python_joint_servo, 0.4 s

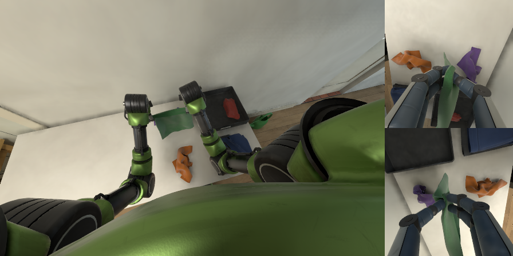R joints -19 9 124 -15 -96 -163, 507 -112 331, 0 1 -100, -100 8 0, 2, tips 0 -15 144, 12 4 145, -12 4 146. L joints -18 9 125 -15 -96 -164, 506 109 333, 0 1 -100, 100 9 0, 0, tips 0 6 145, 12 -3 147, -12 -3 147. Torso joints 771. Base. Camera 96 -26 955, 42 -11 -90, -26 -97 0
right.servo_j([-0.328, 0.162, 2.167, -0.259, -1.671, -2.843])
right.gripper.move(0.002)
right.move_thumb(0.000, -0.015, 0.144)
right.move_index(0.012, 0.004, 0.145)
right.move_middle(-0.012, 0.004, 0.146)
left.servo_j([-0.310, 0.158, 2.177, -0.255, -1.674, -2.861])
left.gripper.move(0.000)
left.move_thumb(0.000, 0.006, 0.145)
left.move_index(0.012, -0.003, 0.147)
left.move_middle(-0.012, -0.003, 0.147)
torso.move(0.771)
base.move(0.000, 0.000, 0.000)

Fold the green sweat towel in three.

right.servo_j([-0.332, 0.162, 2.165, -0.264, -1.669, -2.840])
right.gripper.move(0.000)
right.move_thumb(0.000, 0.006, 0.135)
right.move_index(0.012, -0.009, 0.138)
right.move_middle(-0.012, -0.014, 0.137)
left.servo_j([-0.302, 0.155, 2.178, -0.249, -1.670, -2.862])
left.move_thumb(0.000, -0.017, 0.132)
left.move_index(0.012, 0.016, 0.137)
left.move_middle(-0.012, 0.017, 0.137)
base.move(-0.018, 0.076, 0.002)
